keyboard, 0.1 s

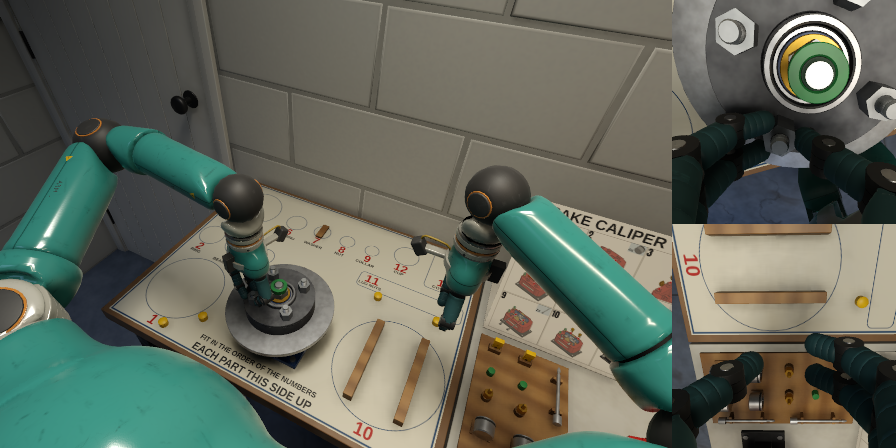R 203 498 346, 0 100 -1, 40 1 92, 28, tips 0 -23 145, 12 22 147, -12 22 146. L -128 578 427, 0 100 0, 67 0 -74, 13, tips 0 15 145, 12 -14 145, -12 -17 147. Base. Camera 710, 3 67 74, 100 -5 0

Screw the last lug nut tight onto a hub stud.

L> a1 e13 x13
